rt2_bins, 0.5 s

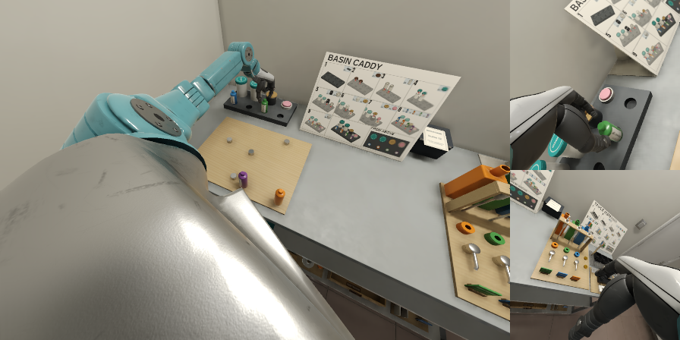R 461 -391 261, 0 -1 -100, 100 0 0, 96, tips 15 -12 123, 21 106 124, 4 106 125. L 535 610 96, 1 0 -100, -100 -8 -1, 25, tips 15 -19 125, 15 -75 126, 6 -44 74. Base. Camera 106 59 538, 32 47 -82, 83 -56 0

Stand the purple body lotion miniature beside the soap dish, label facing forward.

0 128 128 128 128 128 128 0 128 128 128 128 128 128 128 128 128 95 103 157 128 128 80 185 128 128 128 128 128 128 128 128 128 128 128 128
